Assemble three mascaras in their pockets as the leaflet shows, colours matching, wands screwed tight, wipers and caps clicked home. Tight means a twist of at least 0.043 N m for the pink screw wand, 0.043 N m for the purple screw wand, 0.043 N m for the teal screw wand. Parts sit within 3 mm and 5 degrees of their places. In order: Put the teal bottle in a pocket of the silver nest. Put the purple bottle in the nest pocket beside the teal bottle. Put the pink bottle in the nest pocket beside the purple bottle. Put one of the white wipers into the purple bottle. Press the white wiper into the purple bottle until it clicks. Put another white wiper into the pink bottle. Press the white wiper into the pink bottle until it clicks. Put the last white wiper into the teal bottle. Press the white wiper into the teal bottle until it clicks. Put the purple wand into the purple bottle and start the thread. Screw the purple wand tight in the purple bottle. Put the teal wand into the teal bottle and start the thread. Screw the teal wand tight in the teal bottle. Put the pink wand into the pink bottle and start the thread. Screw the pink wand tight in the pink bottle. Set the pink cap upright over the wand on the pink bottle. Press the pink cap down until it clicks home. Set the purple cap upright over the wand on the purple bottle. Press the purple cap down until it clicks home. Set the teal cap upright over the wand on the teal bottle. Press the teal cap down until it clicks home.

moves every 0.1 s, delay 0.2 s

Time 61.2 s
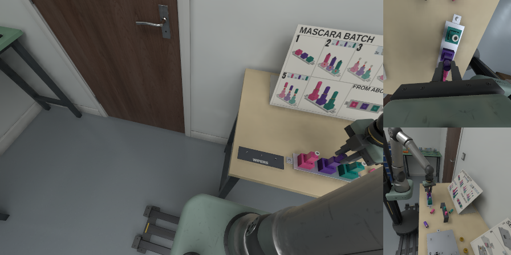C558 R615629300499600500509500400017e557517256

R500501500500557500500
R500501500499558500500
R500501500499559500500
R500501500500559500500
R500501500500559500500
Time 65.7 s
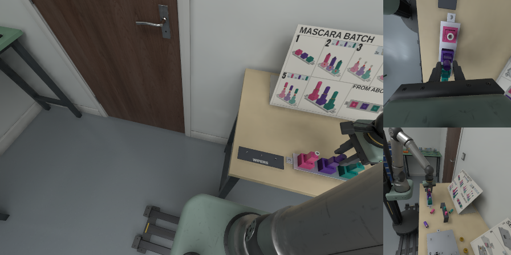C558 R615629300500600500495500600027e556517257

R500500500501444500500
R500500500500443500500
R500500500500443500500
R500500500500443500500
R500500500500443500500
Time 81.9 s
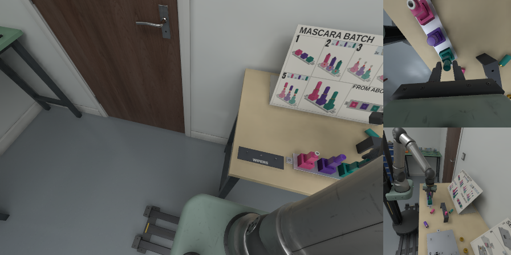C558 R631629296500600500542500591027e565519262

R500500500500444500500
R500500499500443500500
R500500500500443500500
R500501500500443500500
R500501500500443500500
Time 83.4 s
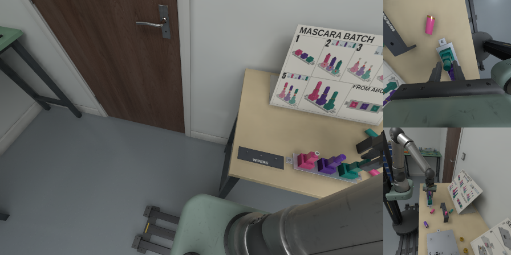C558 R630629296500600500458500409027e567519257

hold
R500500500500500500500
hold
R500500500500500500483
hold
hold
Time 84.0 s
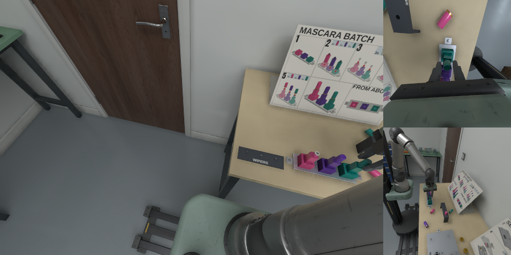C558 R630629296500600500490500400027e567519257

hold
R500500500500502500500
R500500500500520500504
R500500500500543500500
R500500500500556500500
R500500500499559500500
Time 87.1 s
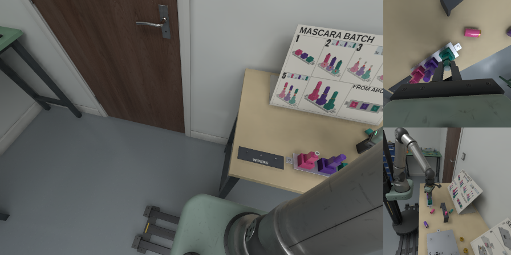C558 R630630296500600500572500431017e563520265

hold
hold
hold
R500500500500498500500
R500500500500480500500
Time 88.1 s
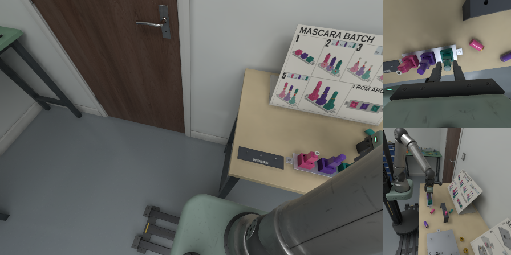C558 R630630296500600500597500476027e563520264

R500500500500443500500
R500500500500444500500
R500500500500444501500
R500500500500443501500
R501500500500443500500
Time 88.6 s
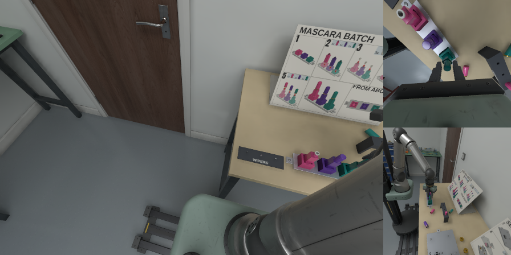C558 R630630296501600500567500574027e564519262

R500500500500444500500
R500500500500444500500
R500500500500443500500
R500500500500443500500
R500500500500444500500
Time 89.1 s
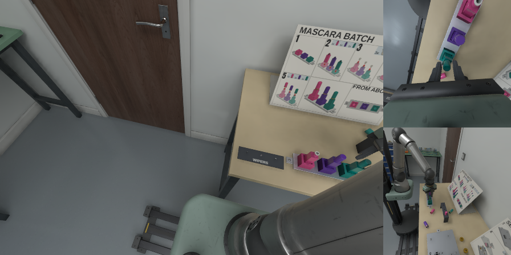C558 R631630296500600500466500594027e565519261

R500500500500444500500
R500500500500443500500
R500500500500443500500
R500500500500444500500
R500500500500444500500
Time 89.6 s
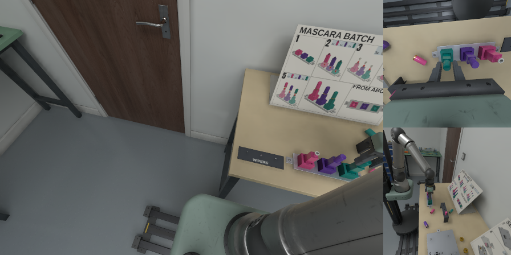C558 R631630296500600500401500514027e566519259

R500500500500443500500
R500500500500443500500
R500500500500444500500
R500500500500444500500
R500500500500445500500
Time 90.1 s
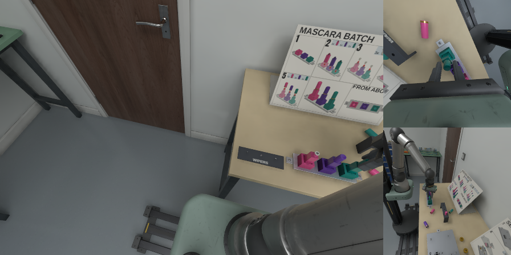C558 R630630296500600500441500419027e567519258

R500500500500462500500
R500500500500485500500
hold
hold
R500500500500501500483
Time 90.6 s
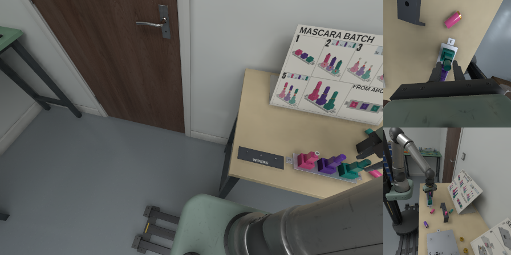C558 R630630296500600500514500401027e568519257

hold
hold
hold
R500500499500509500500
R500500499500531500500
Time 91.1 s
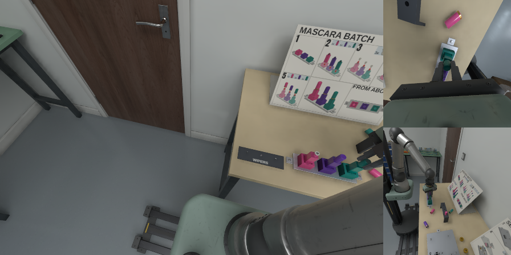C558 R630630296500600500513500401017e568519257

R500500500500549500504
R500501500499556500500
R500501500499557500500
R500500500500557500500
R500500500500557500500
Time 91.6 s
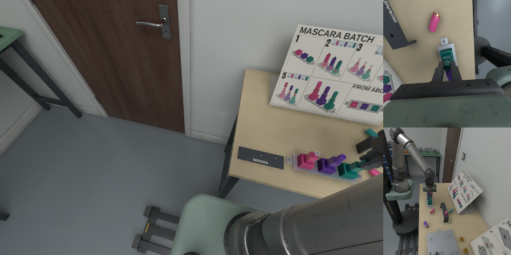C558 R631630296500600500451500413017e567519258

R500500500500557500500
R500501500500557500500
R500501500500557500500
R500500500500557501500
R500500500500557501500
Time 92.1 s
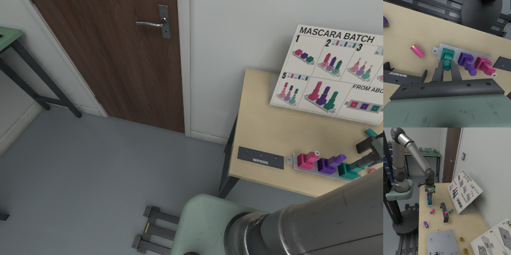C558 R631630296500600500400500503017e566519259

R499500500500557500500
R499500500500557500500
R500500500500557500500
R500501500500557500500
R500500500500557500500
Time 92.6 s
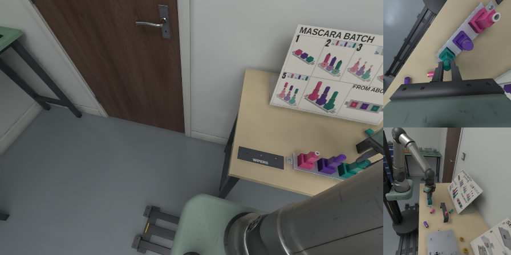C558 R631630296500600500456500590017e565519261

R500500500500557500500e501500500
R500500500501557500500
R500500500501557500500
R500500501500557500500
R500500501500557500500
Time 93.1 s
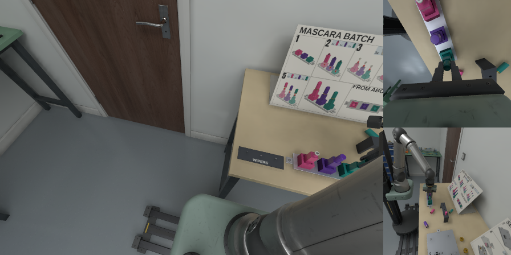C558 R631630296500600500559500581017e565520262

R500500500500557499500
R500500500500557499500
R500501500500557500500
R500501500500557500500
R500500500500549500500
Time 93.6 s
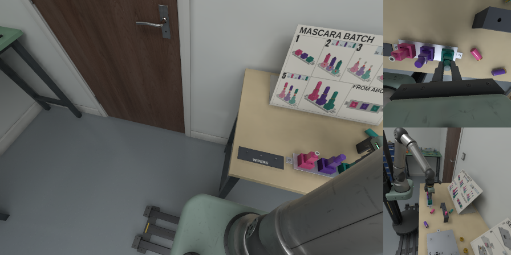C558 R630630296500600500599500486017e564520264

R500500500500527500500
hold
hold
R500500500500500500514
hold
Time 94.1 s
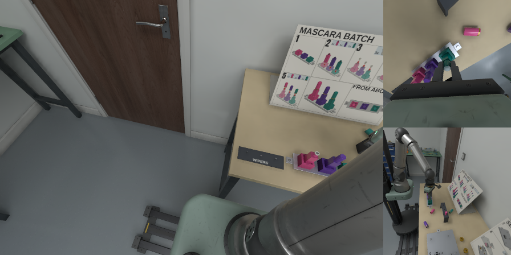C558 R631630296500600500569500428017e563520266

hold
hold
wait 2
R500490500500490500500
R501479501500478500500
R507470502500466500500
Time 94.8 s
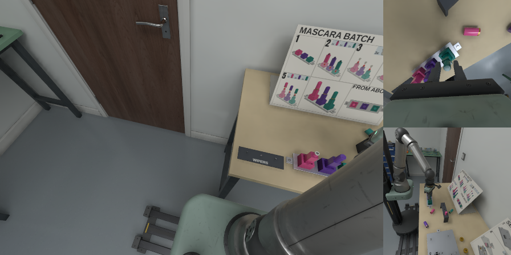C558 R631630296500600500569500428031e563520266

R515467504500456500500
R526473506500451500500
R535483509500449500500
R539494510500449500500
R540501510500450500500
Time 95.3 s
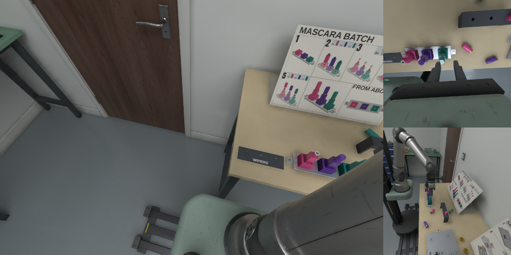C558 R637616298500600500599500487031e563519263

R541506510500450500500
R540510510500449500500
R540511509500449500500
R540511510500450500500
R540511510500450500500
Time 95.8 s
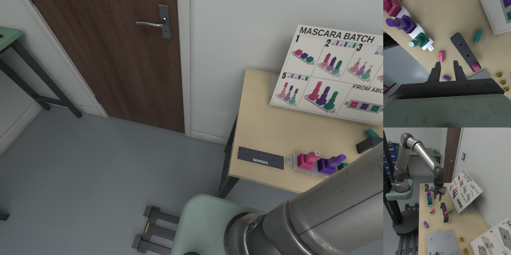C558 R659616303500600500567500574031e580527273

R538512509501450500500
R535516509501452500500
R529520508500458499500
R517523504500475499500
R505521501
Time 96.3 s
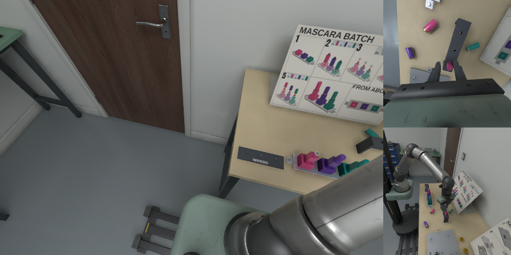C558 R680623309499600500479500598031e600540277

R500513500
hold
R500501500500500500500
hold
hold
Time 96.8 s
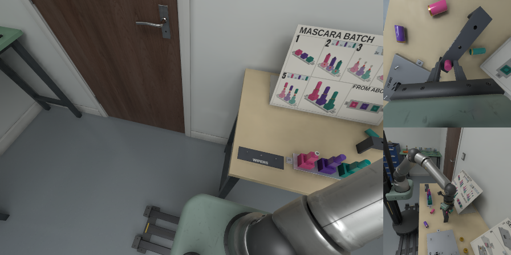C558 R685632310500600500458500591031e605545277

hold
R499500500500500500479
hold
R500500500
hold
R500492500500495500500
R500478500500485500504
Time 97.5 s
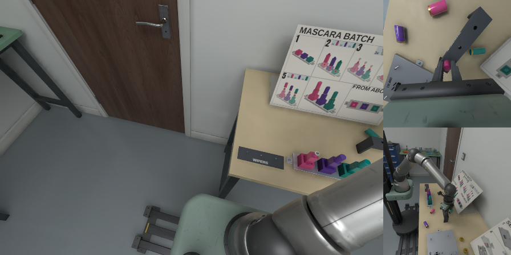C558 R685632310500600500458500591017e605545277

R500462500500474500500
R499449500500463500500
R491445499500455500500
R480446499500453500500
R466456498500453500500
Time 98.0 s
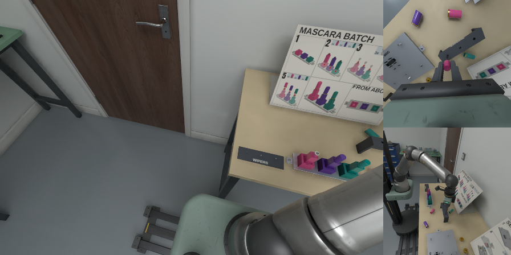C558 R684613310500600500421500562017e603541274

R453470497500453501500
R445483496500454501500
R441492497500454500500
R440500496500453500500
R440505496499453500500
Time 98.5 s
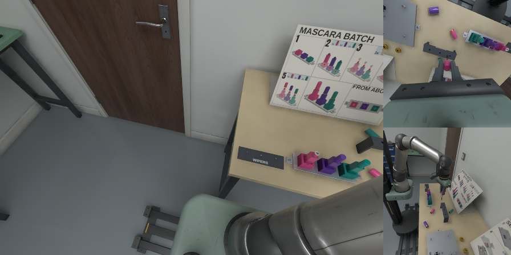C558 R661596308500600500403500477017e586527263

R441508497499453501500
R441509497500453501500
R441509496500453500500
R441509496500453500500
R442510497500454501500
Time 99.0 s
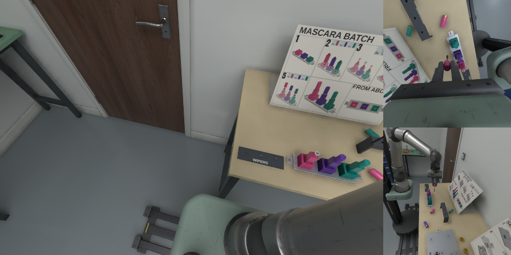C558 R628599306500600500457500410017e561518254

R444512497500455501500
R455515497500463500500
R475518499500478500500
R491516500499491501500
R498509500500497501500
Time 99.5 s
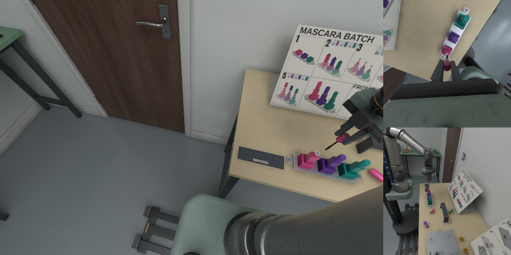C558 R600606304501600501533500406017e539516245

hold
hold
hold
hold
R501509500
R501519500
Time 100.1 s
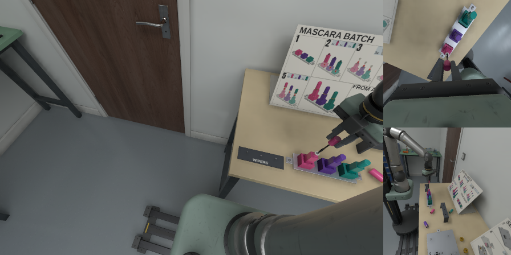C558 R598610304500600500538500407017e539516245

R501527501
R500530500
R500528500
R500523500
R500517500
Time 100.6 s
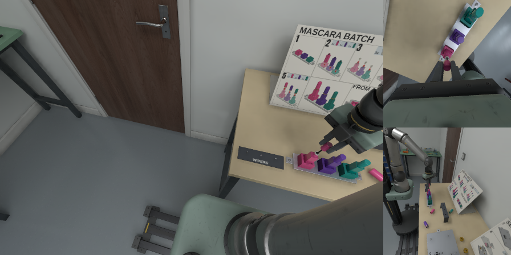C558 R599620304500600500538500407017e545516248

R500511500500504500500
R500505500500525500500
R500502500500547500500
R500502499500557500500
R500502499500559500500
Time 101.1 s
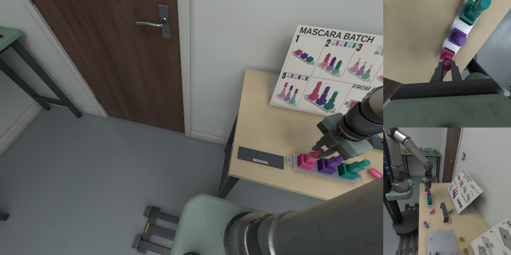C558 R599628305500600501522500402017e549516251

R500502500500559500500
R500502500500559500500
R500502500500560500500
R500502500500560500500
R500502500500560500500
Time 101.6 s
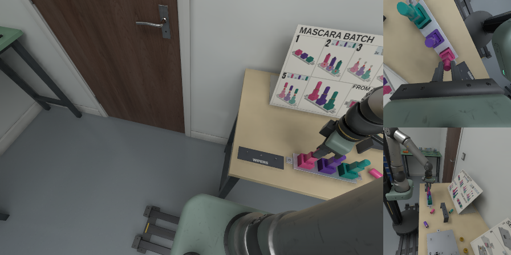C558 R599629304501600500424501436017e549516251

R500502500500560500500
R500502500500559500500
R500502500501559500500
R500502500500560499500
R500502500500560500500
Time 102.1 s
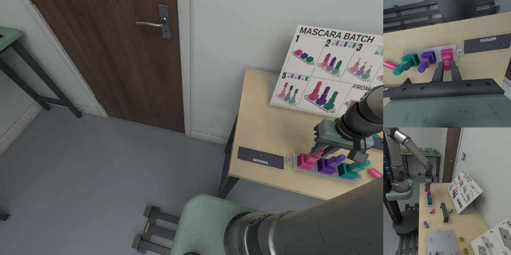C558 R599629304501600499409501541017e550516251

R500502500500559500500
R500502500500559500500
R500502500500560499500
R500502500500560499500
R500502500500559500500
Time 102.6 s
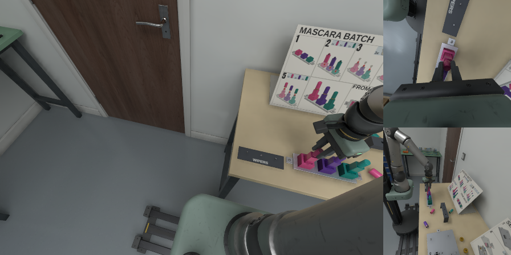C558 R599629304500600499497501600017e550516251

R500502500500559500500
R500502500500560500500
R500502500500560500500
R501502500500559500500
R500502500500555500500
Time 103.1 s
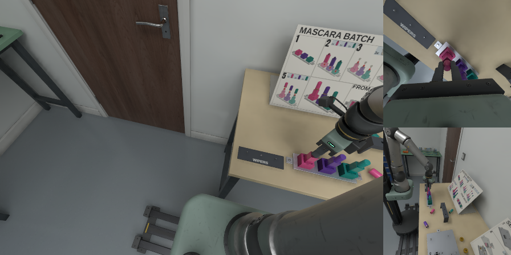C558 R599629304500600499589501546017e550516251

R500502500500535500500
R500502500500513500500
hold
hold
R500500500
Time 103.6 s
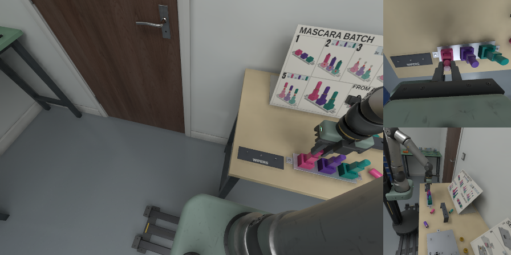C558 R599629305499600500596501472017e550516251

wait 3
R500500500500500500510
hold
R500500500500498500500
R500500500500480500500
R500501500500457499500
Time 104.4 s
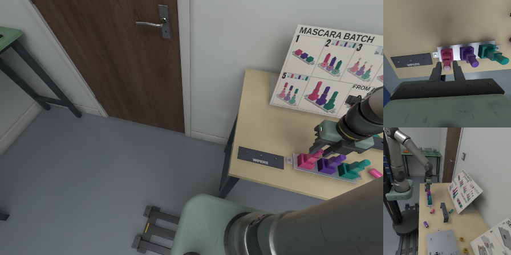C558 R599629304499600500596501472027e550516251

R500501500500445499500
R500500500500442500500
R500500500500442500500
R500500500500442500500
R500500500500442500500
